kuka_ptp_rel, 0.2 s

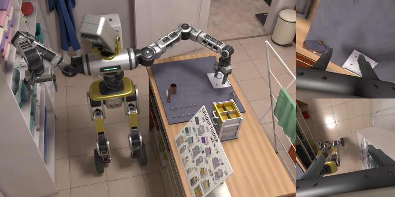R joints 2 136 25 93 -40 105 -159, 322 -336 457, 0 0 -100, 0 -100 0, 110. L joints 70 122 -81 82 105 -85 -111, 134 669 168, 2 -6 -100, -95 -32 0, 66. Torso joints 459. Base. Camera 1485 -52 1547, -67 13 -73, 20 98 -1

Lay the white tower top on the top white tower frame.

L: PTP_REL {A1 1.52, A2 2.64, A3 -5.26, A4 -3.73, A5 0.50, A6 2.74, A7 -4.26}
